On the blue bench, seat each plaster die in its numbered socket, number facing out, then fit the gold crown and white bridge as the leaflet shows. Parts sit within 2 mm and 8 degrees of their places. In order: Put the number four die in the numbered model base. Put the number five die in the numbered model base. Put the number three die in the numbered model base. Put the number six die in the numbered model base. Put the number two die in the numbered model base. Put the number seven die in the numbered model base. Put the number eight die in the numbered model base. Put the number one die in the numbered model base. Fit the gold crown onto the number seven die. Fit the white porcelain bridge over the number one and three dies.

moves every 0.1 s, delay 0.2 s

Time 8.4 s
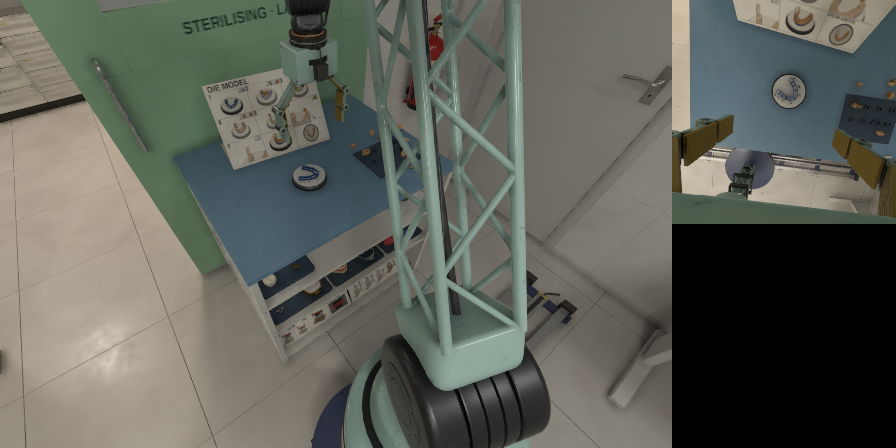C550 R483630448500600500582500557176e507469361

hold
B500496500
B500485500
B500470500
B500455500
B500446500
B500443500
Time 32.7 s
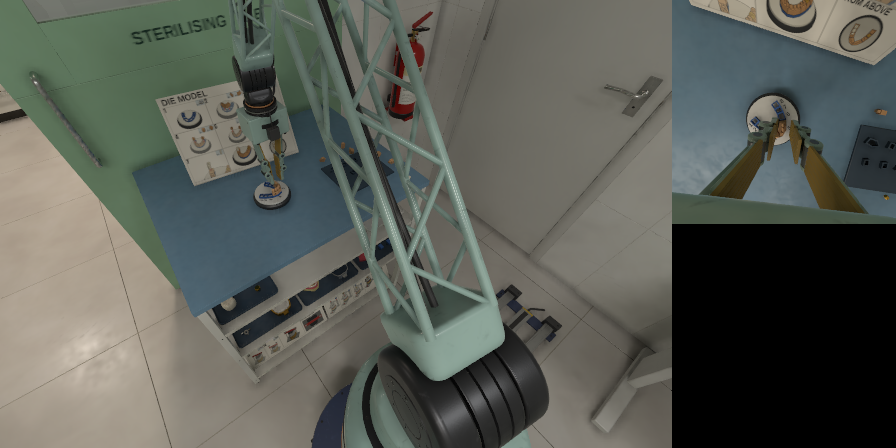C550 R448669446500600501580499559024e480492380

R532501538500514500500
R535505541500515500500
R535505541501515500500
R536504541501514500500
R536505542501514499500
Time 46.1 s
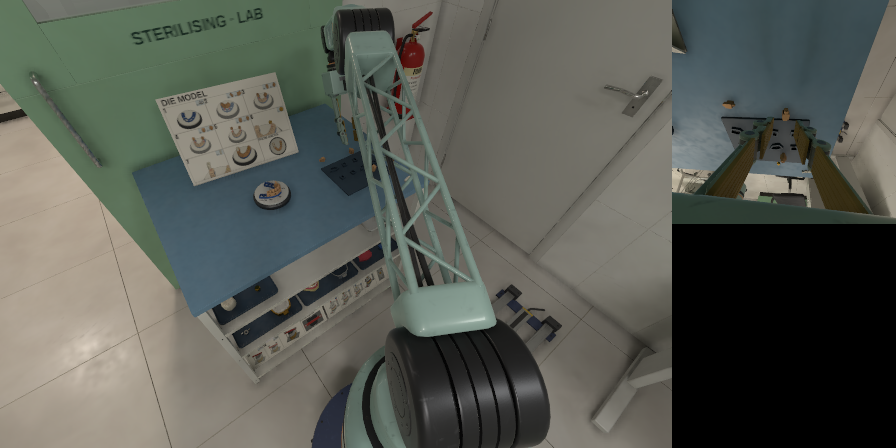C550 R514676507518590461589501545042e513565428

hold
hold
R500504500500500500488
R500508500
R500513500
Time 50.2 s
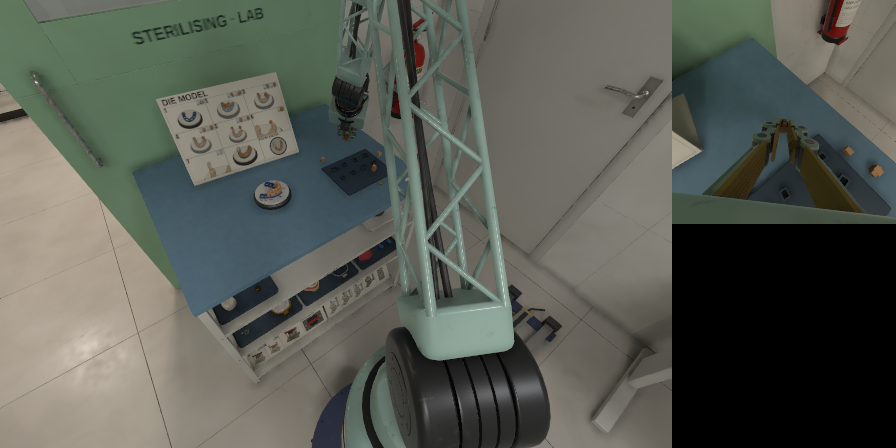C550 R510674509503581559597512479014e517503400

R498504499520519484500
R498506499520519484500
R498509498518518484500
R498513498513514488500
R498516499508509492500
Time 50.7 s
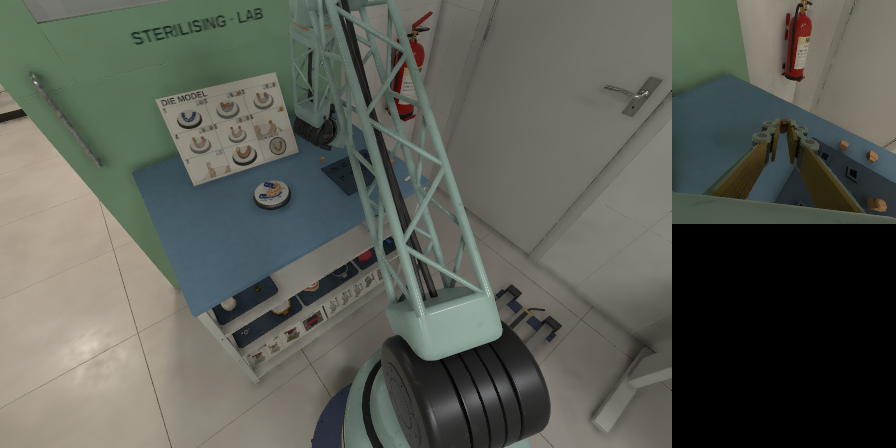C550 R510675508536555575589504454014e494516404

R499519500
R499519500
R499516500
R499510500
R500507500
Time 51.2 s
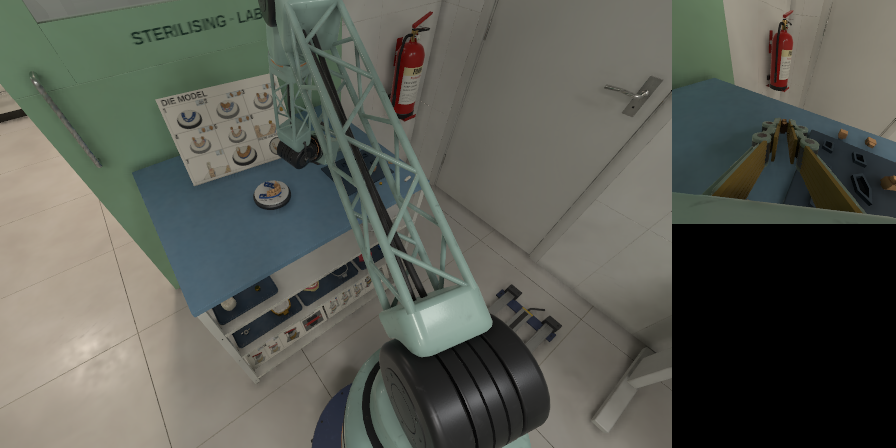C550 R509684508549543575584500445014e480534409

R500504500
hold
hold
R500500500500500500514
hold
hold
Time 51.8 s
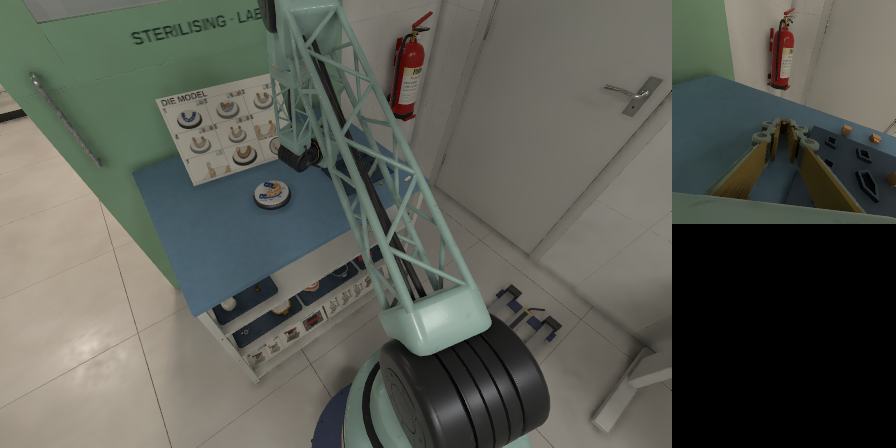C550 R509686508549543576584500446014e480537411

hold
hold
R500495500
R501488500
R500480499500500501500
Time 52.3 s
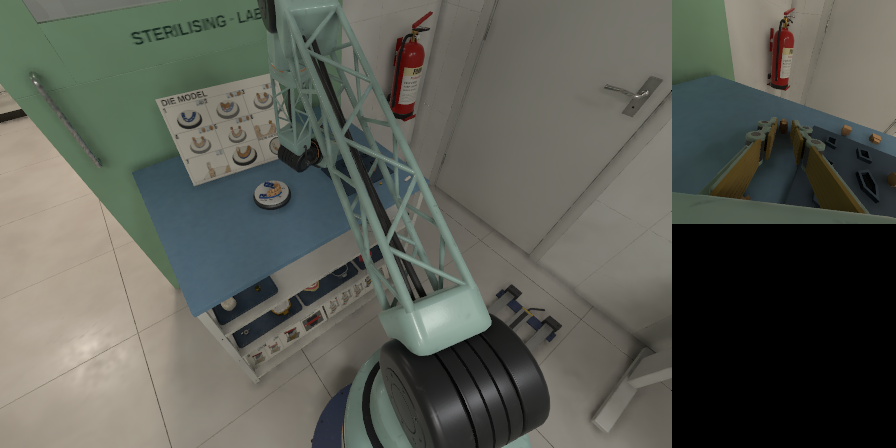C550 R509686508549543576584500445028e480537411

R500476500499499503514
R500477501497496508500
R502482502494494515500
R502489503490492522500
R501495503486491527500
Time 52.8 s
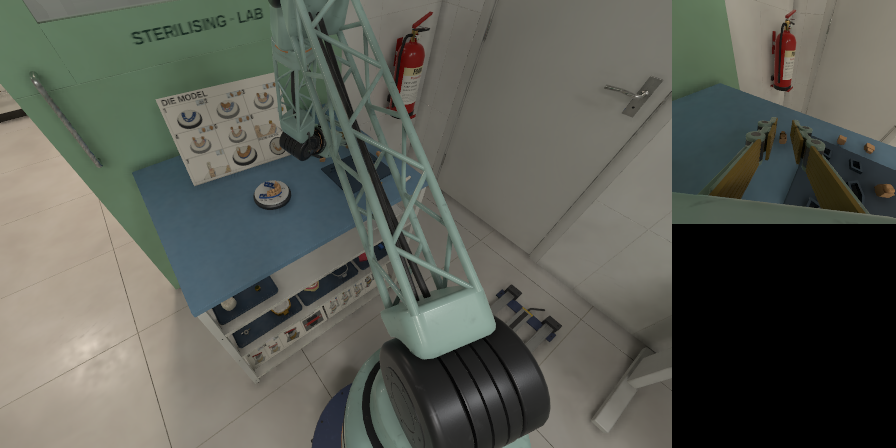C550 R509676508543548576585505448032e484527407

R502497502482491527500
R502499502480491523500
R502498502479491520500
R503499500483493515500
R503498500489496509500
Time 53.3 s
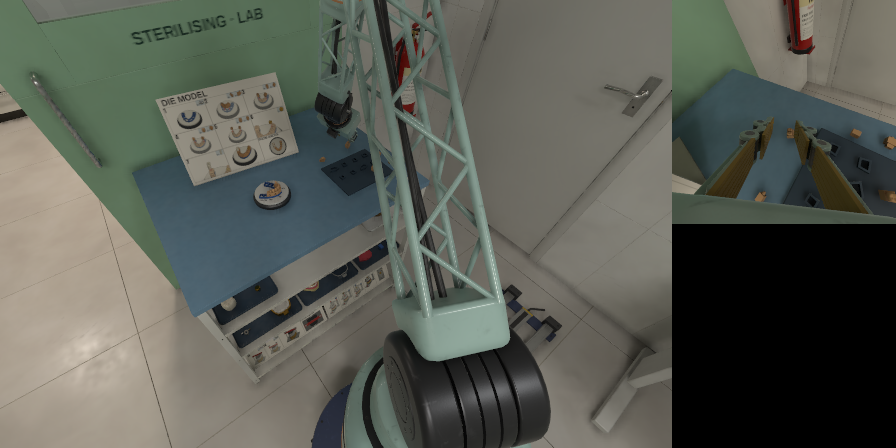C550 R509674510511576564585527454042e508507401

R499498501493497505500
R495498504494497504500
R497498503495497504500
R499499502494498503500
R502499502494499501500
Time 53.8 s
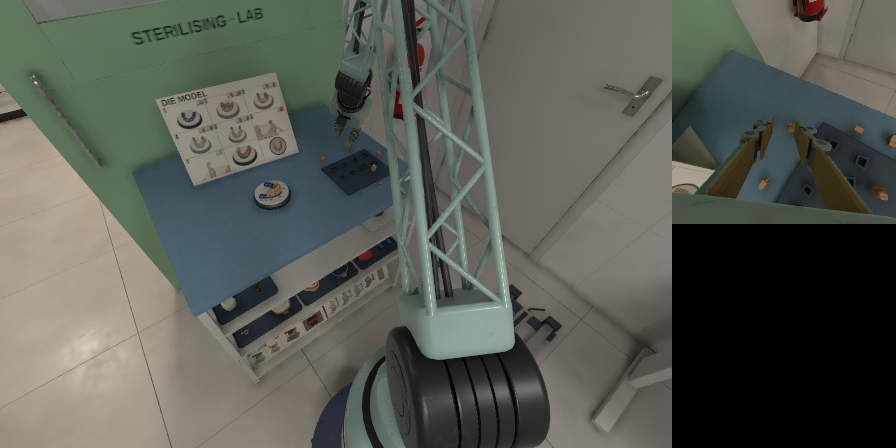C550 R510674509497586551584530454042e519504400

R503499502494499501500
R500499502495498501500
R499500501495498502500
R499499501495498503500
R499500501494498503500
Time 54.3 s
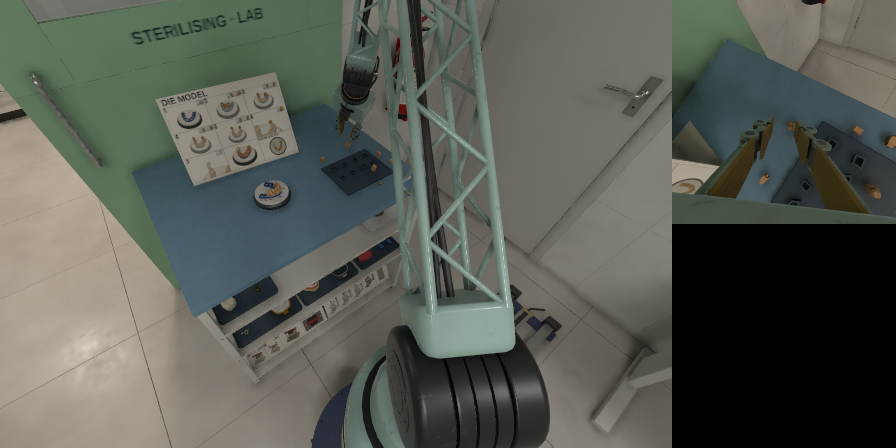C550 R510674510493590543584528454042e522504401

R499500501489497501500
R500500501482495499500
R502500502479495497500
R504503501479495494500
R502506501482496491500
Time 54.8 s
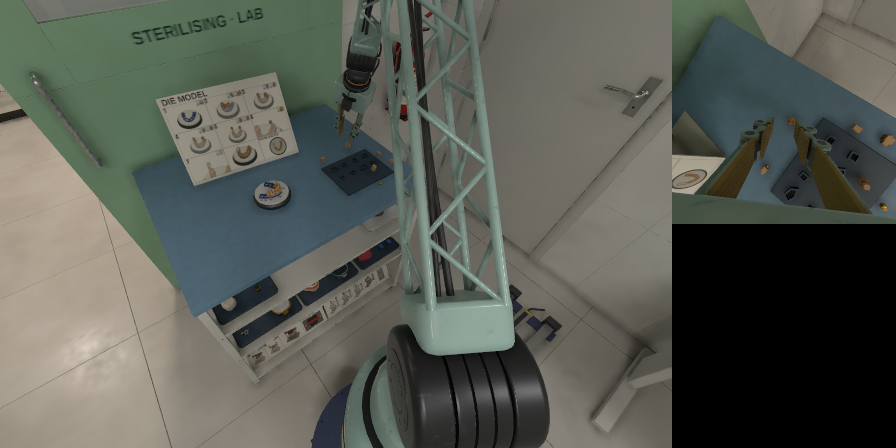C550 R510673510490597523586520454042e524509404

R501509501488498492500
R501509501494500494500
hold
hold
R500500499
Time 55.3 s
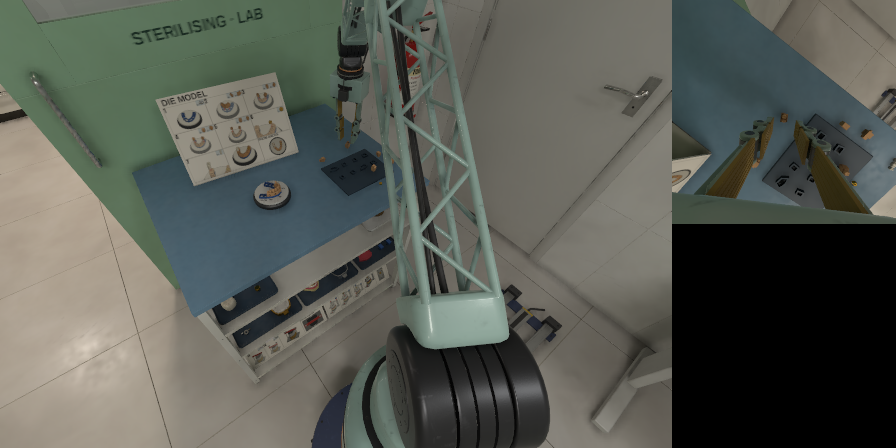C550 R511676511499600500589501455042e520524413

hold
hold
R500500500500500500485
R500504500500501500500
R499509500500503500500
R499512500500504500500
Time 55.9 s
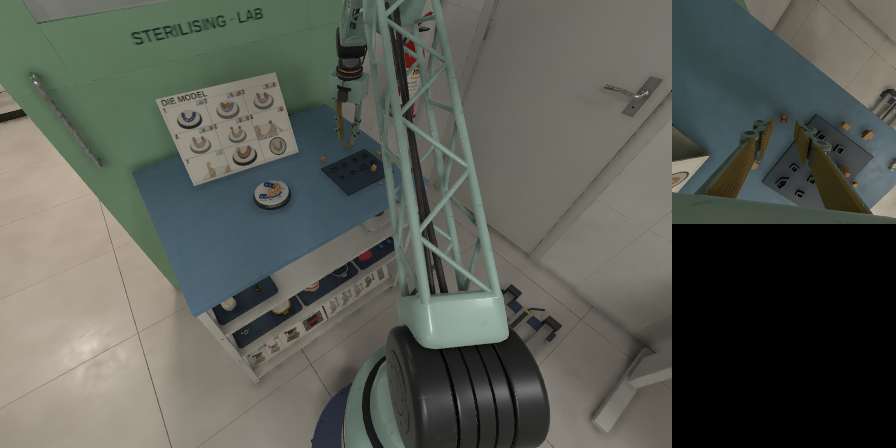C550 R511677511500600500589500455042e520525414

R499513500500503500500
R499511500
R499509500
R500505500
R501504500
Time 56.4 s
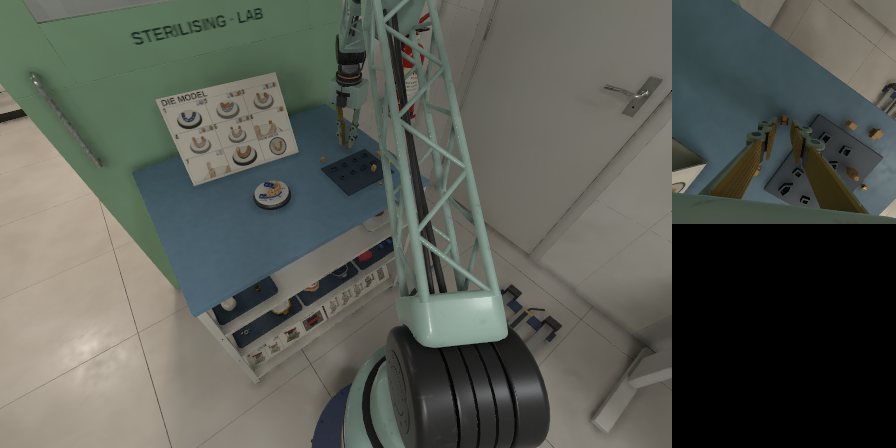C550 R511682511500600500587500451027e519528415

hold
hold
R500499500500500500481
R500500500
hold
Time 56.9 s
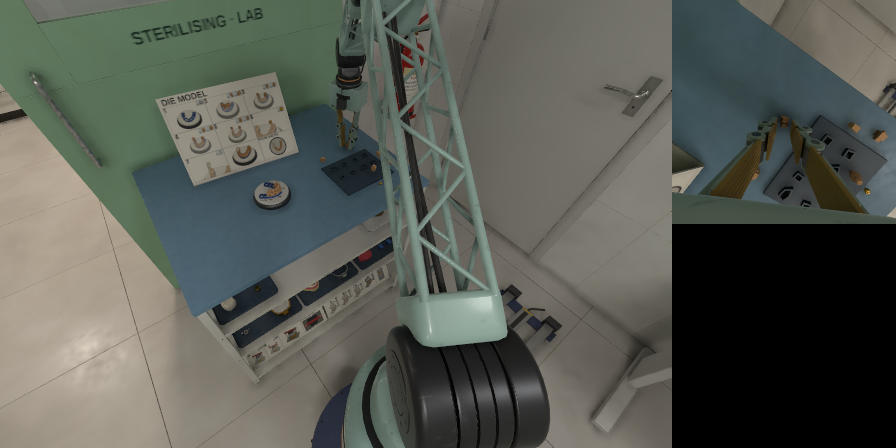C550 R511684511500600500587500451027e519529416

hold
hold
hold
hold
hold
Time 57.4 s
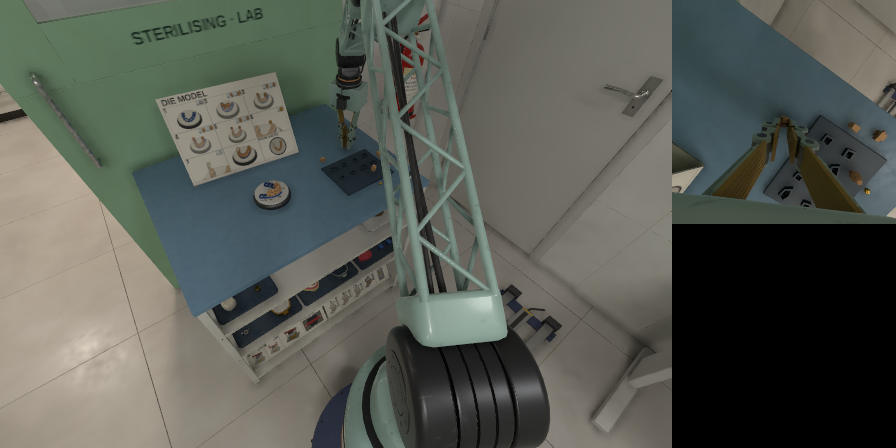C550 R511684511500600500587500451014e519529416

R500494500
R499487500
R498479499500501500500
R496477497500503500500
R490476490499507500500
R482477484499512500500
R473479475499518500500
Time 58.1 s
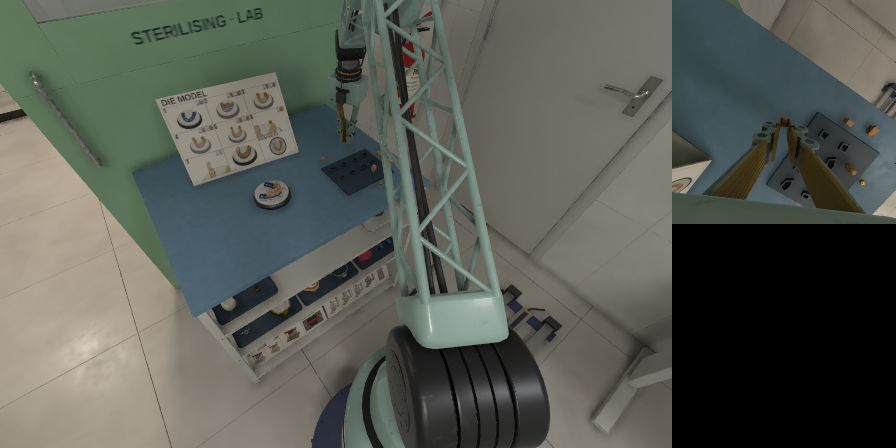C550 R510677510500600501586500449014e519524413

R466483469499522500500
R462487465499524500500
R460491465499525500500
R460496463498525500500
R460499462498526500500
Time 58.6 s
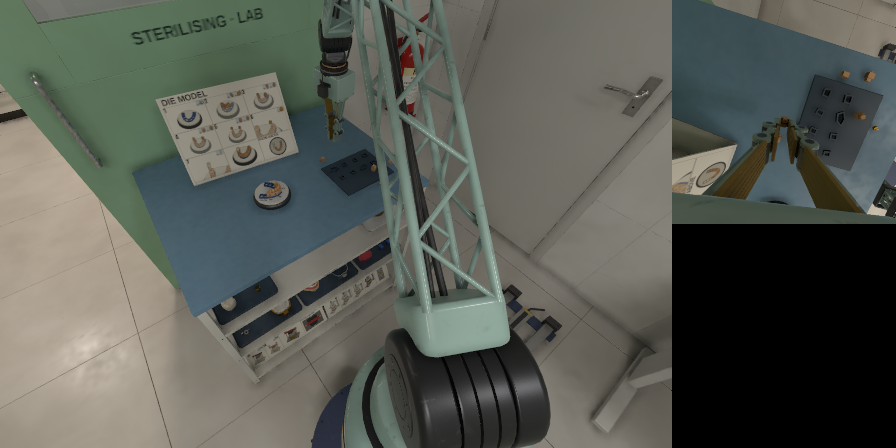C550 R496667497500600502565501424014e511510404

R459500463498526501500
R459500463498525501500
R460500463498525501500
R460500462499525501500
R459500463499525501500
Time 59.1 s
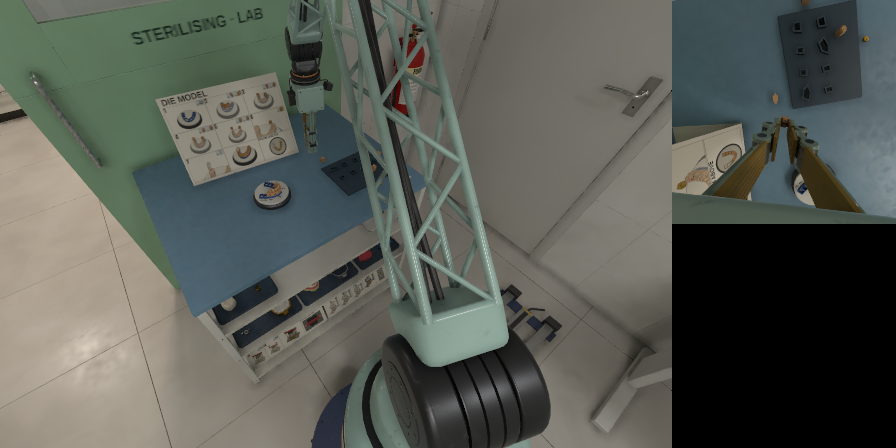C550 R475666479501600501525501403014e498501394

R459499463499525501500
R460500464498525501500
R462501464498524501500
R466502469499520501500
R473504475499516501500
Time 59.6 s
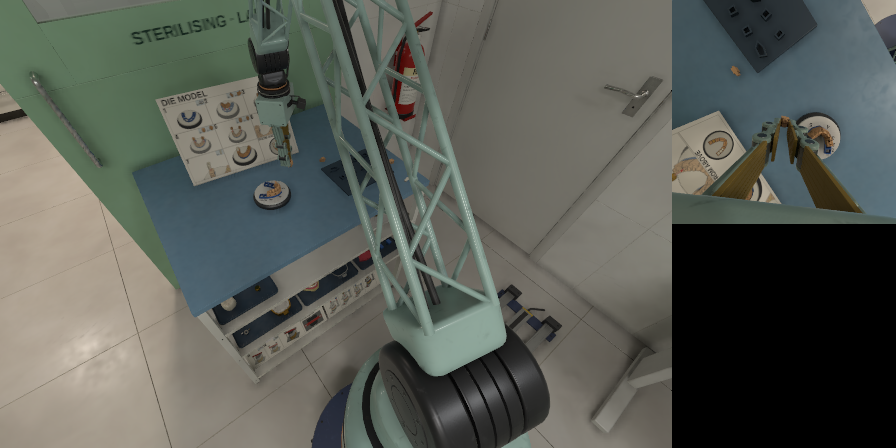C550 R454666460501600501479501402014e485495384

R483507484499510501500
R491508491498506501500
R496505497
hold
hold
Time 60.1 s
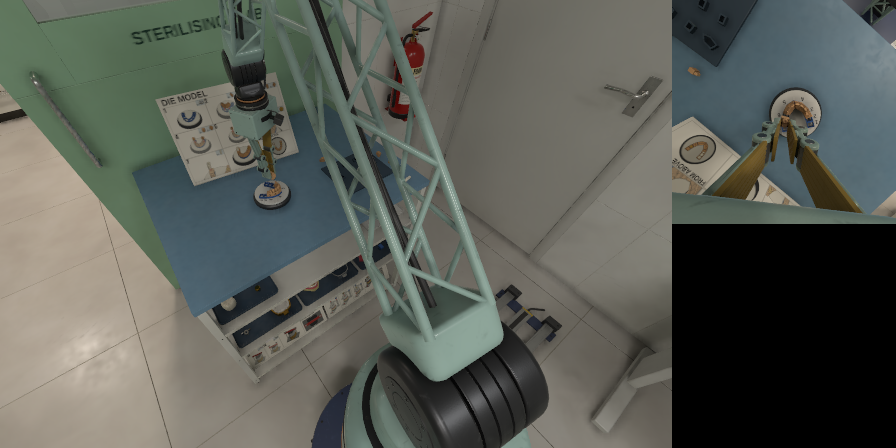C550 R442669449501600501455501411014e476495380

hold
hold
R501502500
R501505500
R500507500501500500500
R500506500
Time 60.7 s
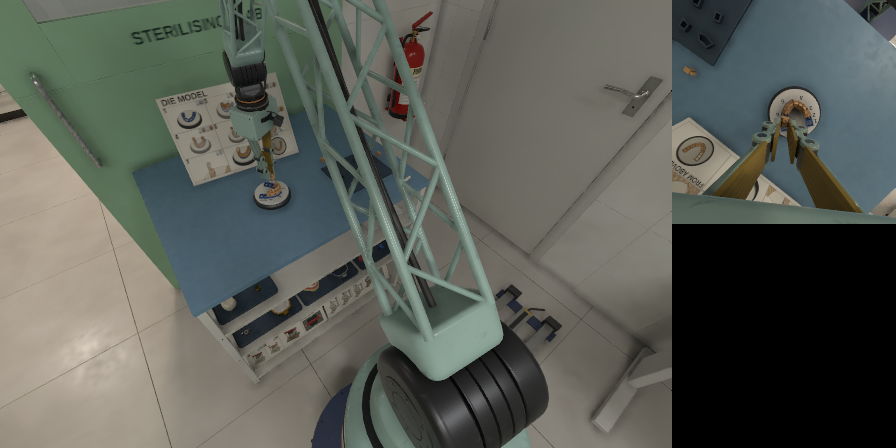C550 R441669448500600500455500411014e476495380

R500505500
R500506501
R500506500
R500506500
R501505499
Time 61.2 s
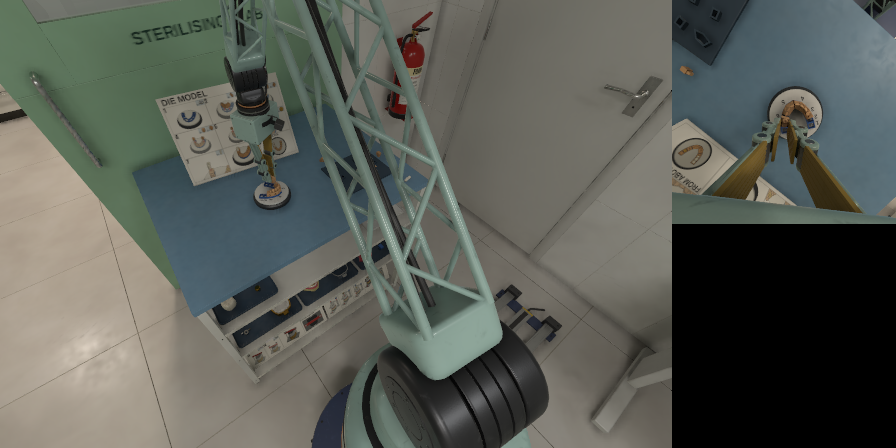C550 R442673449500600500455500411014e476497381

R502504499
R501503499
R500503500
R500504500
R500504500
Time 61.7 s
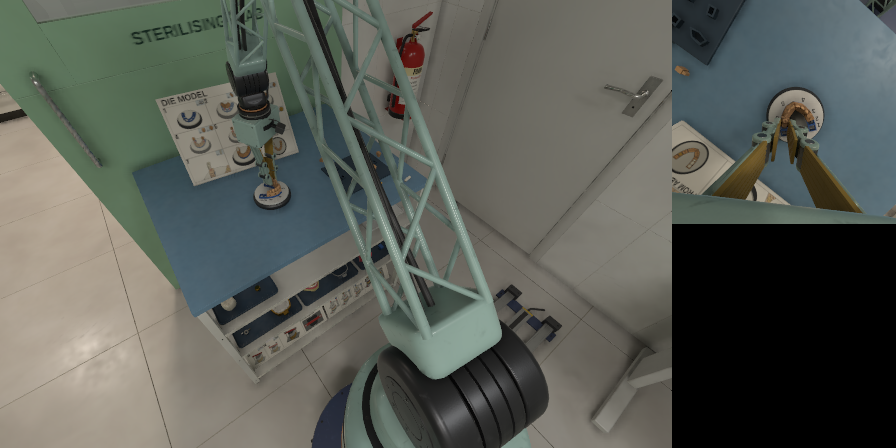C550 R442675448500600501455501411014e475498382

R500503500
R500503500
R501503500
R501503500
hold
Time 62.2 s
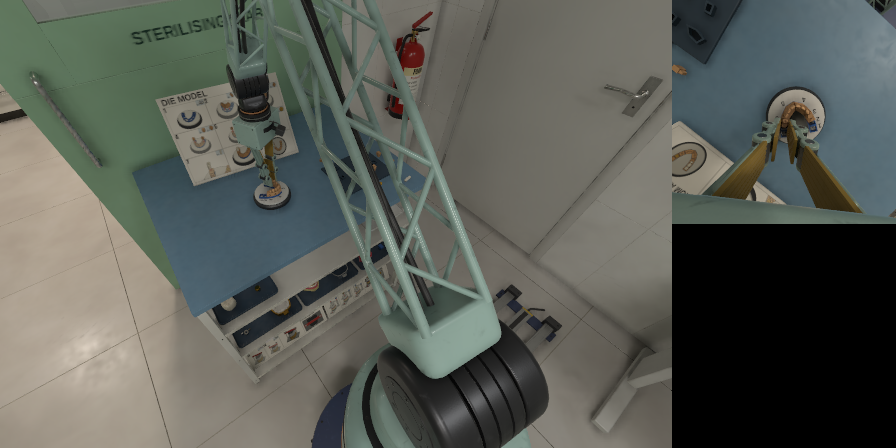C550 R442677448500600500455500411014e475499383

hold
R500501499500500500510
R500501499500500500508
hold
R501501500
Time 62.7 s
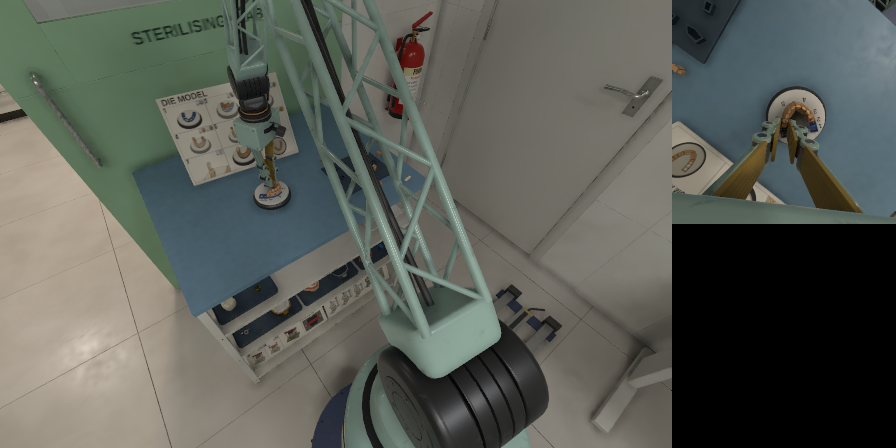C550 R442677448500600501455500411014e475499383

R500499500
R500493500
R500486500
R503479501500499500500
R506477504500498500520
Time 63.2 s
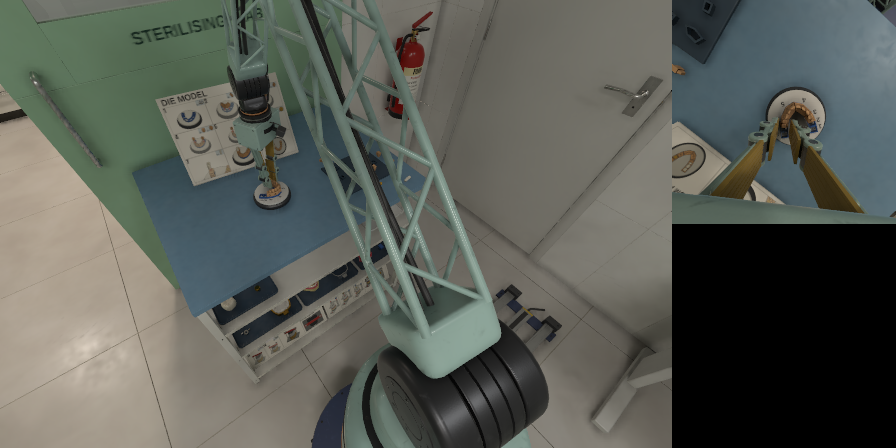C550 R442677448500600500455500411022e475499383

R515481508499496500500
R525486513499493500500
R537494519500490500500
R545500523500487500500
R550503525500486500500
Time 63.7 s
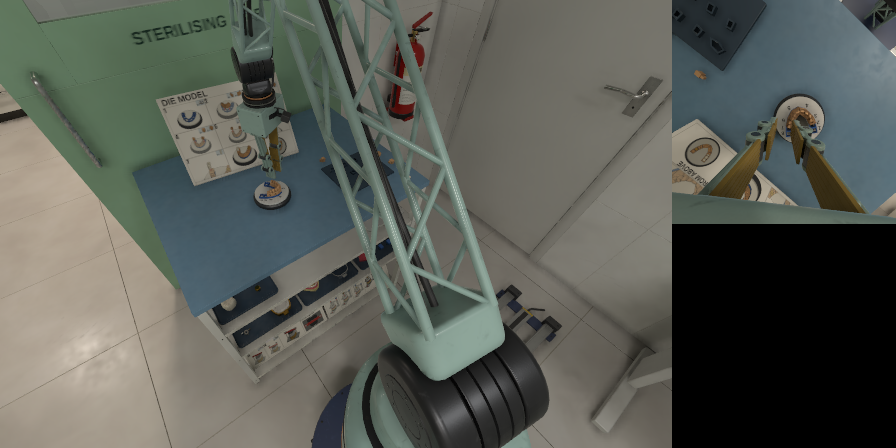C550 R448667451500600500460500408035e481493381

R551504526500485499500
R551504526500485499500
R551504526500486499500
R552504526501486499500
R551503525501486499500
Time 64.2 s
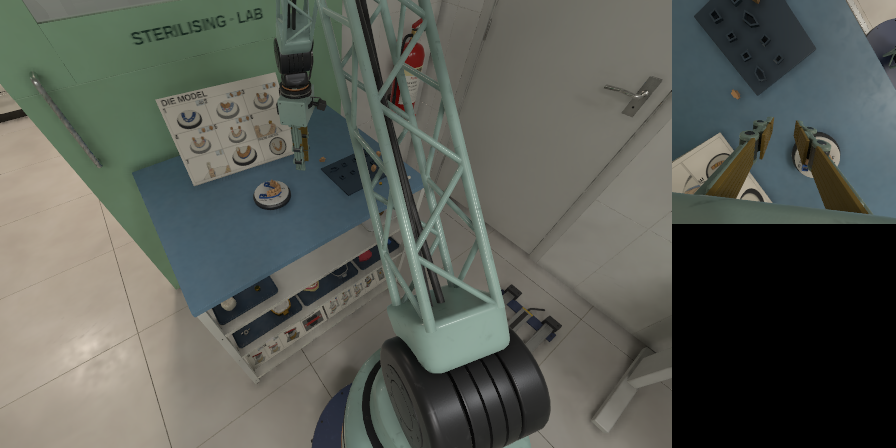C550 R473668463499600500485499401042e497495388

R550505525501485499500
R551505526501485499500
R551504526501485499500
R551503526502485499500
R550504525501485498500
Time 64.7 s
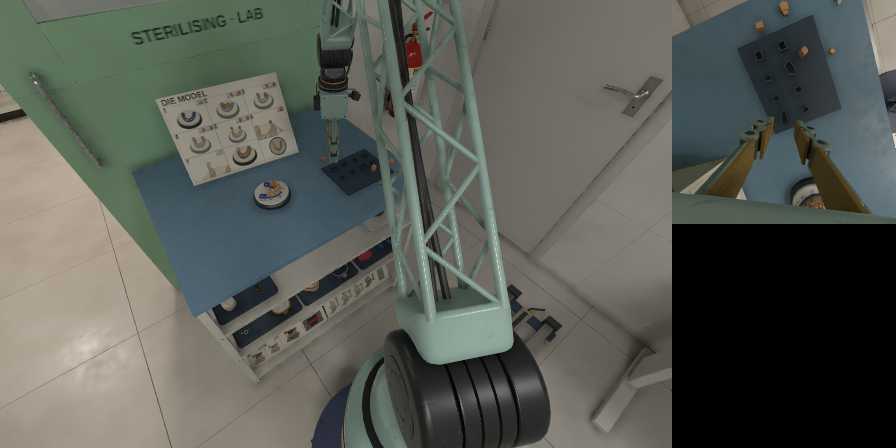C550 R499670476499600499511499401042e513500396

R551504525501485498500
R550504526501485499500
R549505525502485499500
R542506522502487499500
R532509516501490499500
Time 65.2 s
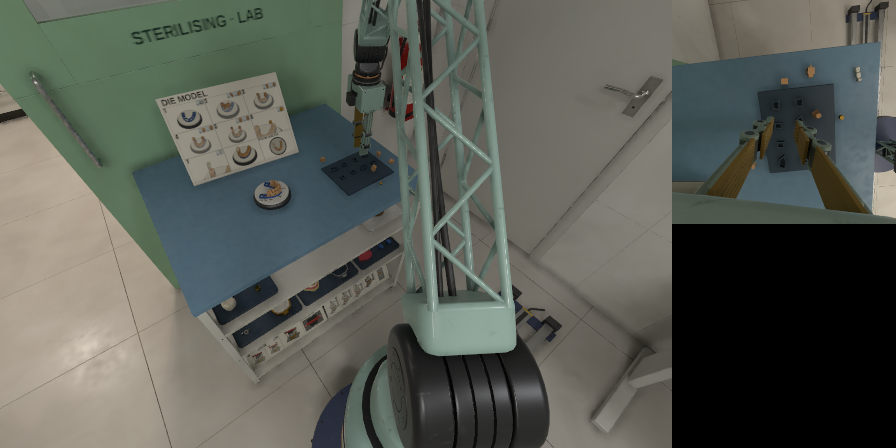C550 R525672489499600499538499407042e529507403

R520511510501494499500
R510510505502497498500
R503506501
R500503501501500499500
hold
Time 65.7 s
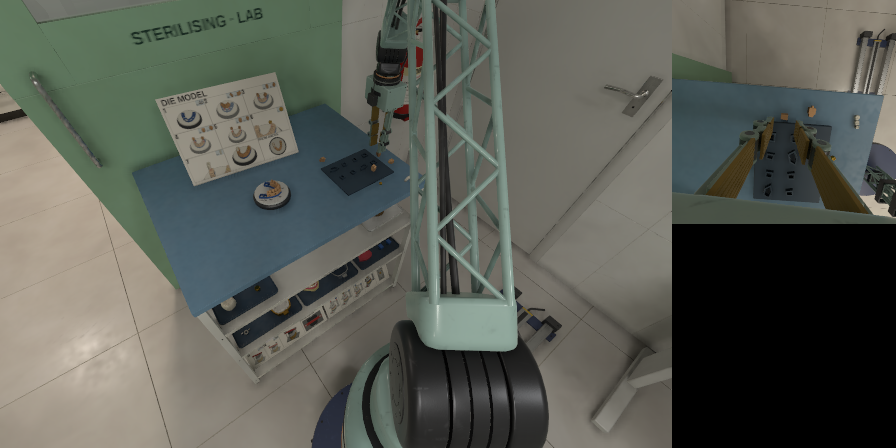C550 R540676496499600499552500415042e538514408

R500500500
R500500499500500499485
R499504499
R498509500
R499513500500501500500
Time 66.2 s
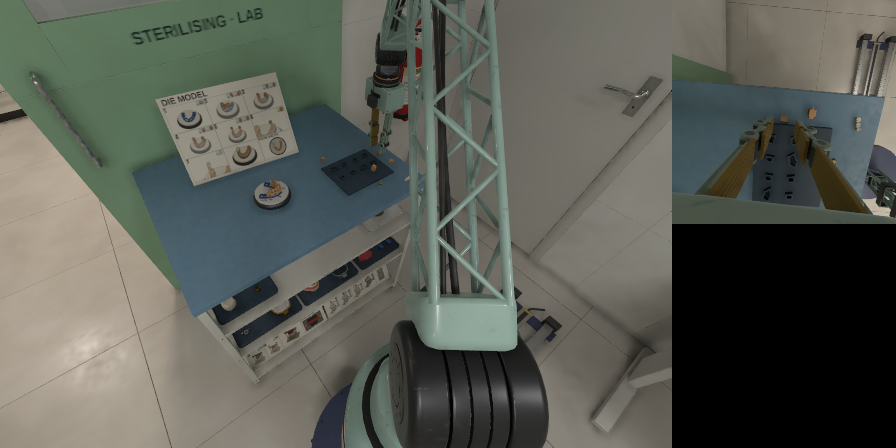C550 R540677497500600500552500415041e537514408

R499512500
R499511500
R499509500
R500506500
R500504500
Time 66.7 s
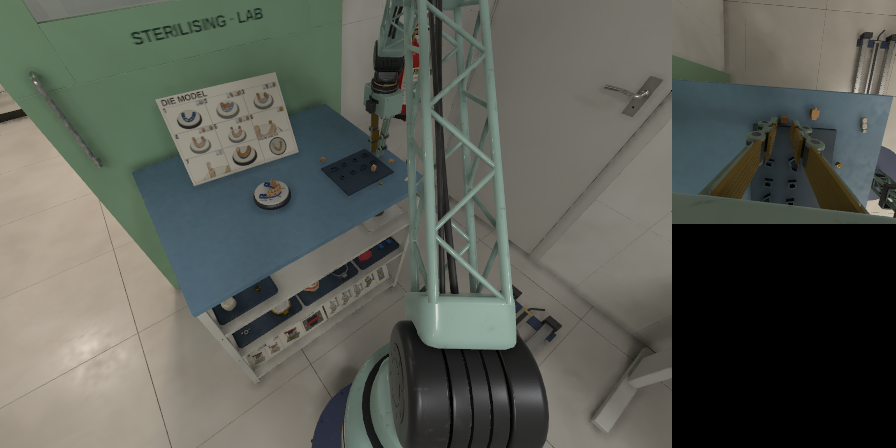C550 R540682496500600500552500414027e537517410

hold
R500501500500500500481
hold
hold
R500501500
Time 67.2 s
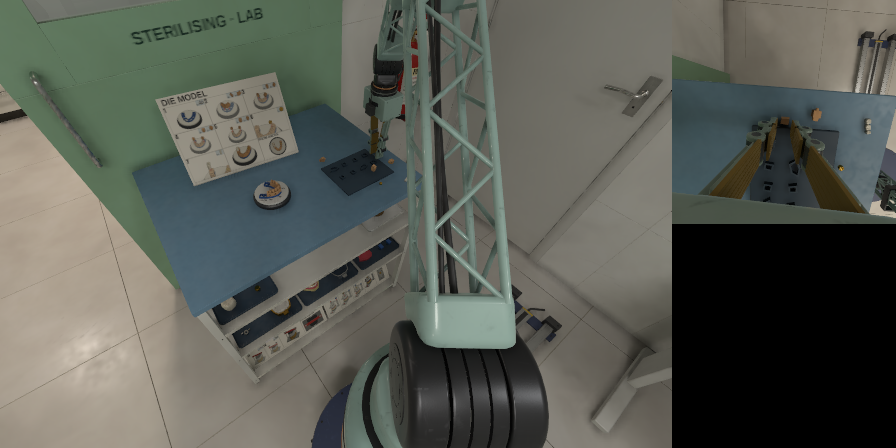C550 R540684496500600500552500414027e537518410

hold
hold
R500500500500500500494
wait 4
R500494500
R500487500
R498479499
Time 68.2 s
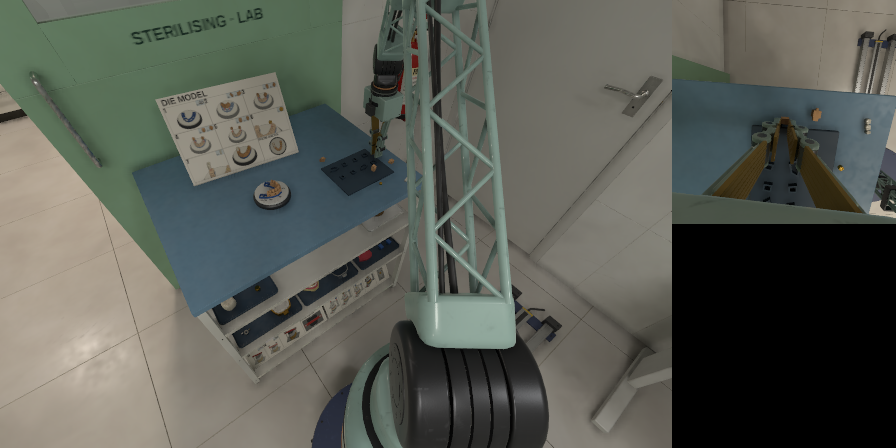C550 R540684496500600500552500414014e537519411

R494476497500501500500
R486474492500502500500
R477475486500504500500
R466481479499506500500
R458484475499507500500
